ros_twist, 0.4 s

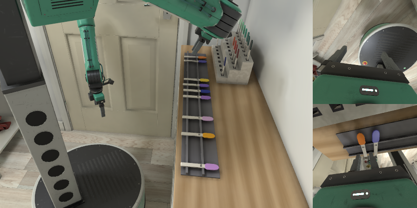R 601 6 891, -33 24 -91, -57 -82 -1, 27. L 175 253 526, 0 0 -100, -2 -100 0, 110. Camera -77 -839 1412, 39 68 -62, 88 -48 1

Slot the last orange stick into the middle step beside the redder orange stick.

right_twist: {linear: {x: 0.002, y: 0.001, z: -0.010}, angular: {x: 0.09, y: 0.11, z: 0.00}}
right_gripper: {position: 0.027}
left_twist: {linear: {x: 0.000, y: 0.000, z: 0.000}, angular: {x: 0.00, y: 0.00, z: 0.00}}
left_gripper: {position: 0.110}
